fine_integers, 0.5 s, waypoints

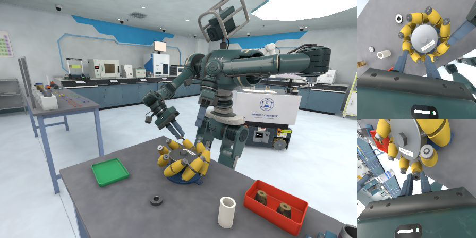R 438 183 126, -39 59 -71, 32 -63 -70, 19. L 433 299 216, 34 6 -94, -59 -76 -27, 45. Base. Camera 826 762 424, -52 -80 -31, -84 54 3
43765,18336,12604,-23061,-5928,3239,1909,43312,29916,21617,-27576,9859,-4551,4500,0,0,0

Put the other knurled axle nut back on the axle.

43360,18936,11814,-23077,-5922,3243,927,43307,29921,21618,-27577,9858,-4553,4500,-16,17,0
